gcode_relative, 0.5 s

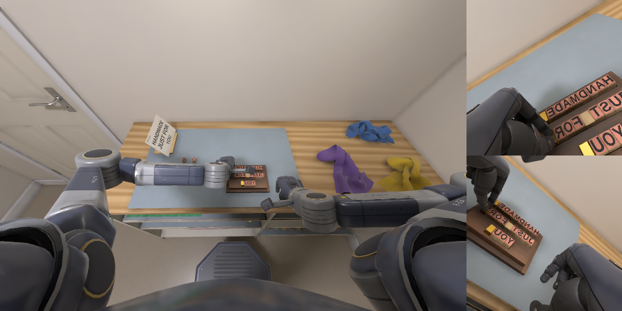R 317 -170 110, 0 0 -100, 100 1 0, 16, tips 15 25 124, 15 69 125, 7 44 75, -10 40 66, -21 39 60. L 435 0 62, 0 -17 -99, -100 0 0, 0, tips 15 -39 125, 17 -50 125, 6 -44 70, -10 -41 63, -21 -39 56. Base. Head 0 54. Camera 105 -1 664, 58 0 -81, 0 -100 0

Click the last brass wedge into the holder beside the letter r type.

T1 G91 G1 X-0.4 Y-0.2 Z0.2
T2 G91 G1 X-0.6 Y0.4 Z2.2 A0.0 B0.0 C0.0 S14.2
T2 M100 (thumb) -0.3 16.0 1.0
T2 M100 (index) -2.5 -19.4 0.9
T2 M100 (middle) 0.0 0.0 3.6
T2 M100 (ring) 0.1 0.1 2.6
T2 M100 (little) 0.2 0.0 2.2
